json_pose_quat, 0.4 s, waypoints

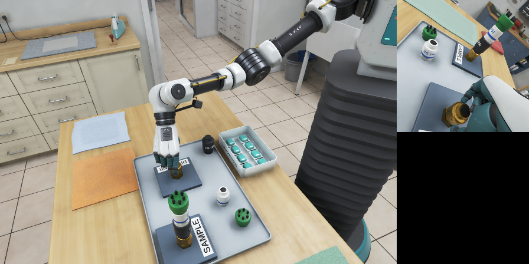R 548 -489 68, 0 0 -100, 81 58 0, 27, tips 14 17 124, 15 76 125, 6 43 74, -10 41 66, -21 39 60. Base. Camera 970 -123 656, -65 -42 -64, -51 86 -5
{"arm": {"position": [0.548, -0.489, 0.068], "rotation": [0.001, 0.458, 0.889, -0.001], "gripper": 0.027, "thumb": [0.014, 0.017, 0.124], "index": [0.015, 0.076, 0.125], "middle": [0.006, 0.043, 0.074], "ring": [-0.010, 0.041, 0.066], "little": [-0.021, 0.039, 0.060]}, "base": [0.000, 0.000, 0.000]}

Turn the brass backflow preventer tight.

{"arm": {"position": [0.548, -0.487, 0.067], "rotation": [0.000, 0.463, 0.887, -0.001], "gripper": 0.020, "thumb": [0.014, 0.022, 0.124], "index": [0.015, 0.070, 0.125], "middle": [0.007, 0.043, 0.074]}}
